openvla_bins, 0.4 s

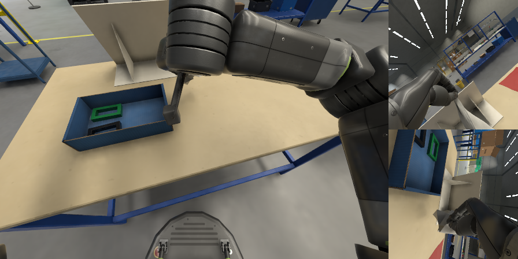R -22 -162 357, 36 -17 92, -88 -40 27, 0, tips 15 46 123, 23 49 125, 4 50 127, -13 47 122, -27 49 109. L -12 -350 243, 1 -5 100, -2 100 5, 0, tips 14 -44 124, 17 -52 126, 2 -48 125, -12 -47 121, -27 -49 110. Base. Head 0 39. Camera 372, 0 -57 -82

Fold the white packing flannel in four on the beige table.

127 136 101 108 95 121 1 128 128 128 128 128 128 128 128 128 128 128 128 128 128 128 126 128 135 120 142 156 0 128 128 128 128 128 128 128 128 128 128 128 128 128 128 128 128 128 128 128 128
